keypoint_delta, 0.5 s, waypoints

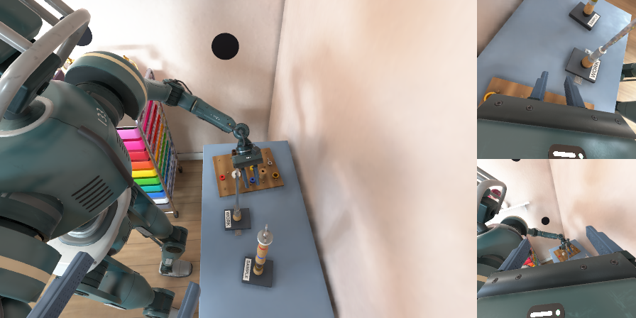R -103 268 62, 24 7 97, 97 0 -24, 110. L 55 820 546, 20 71 -67, -96 -1 -29, 33. Camera 1626, 0 77 63, 100 0 0

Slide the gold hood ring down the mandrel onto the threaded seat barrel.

R500500500500500500500500500 L599502581505500502504501506
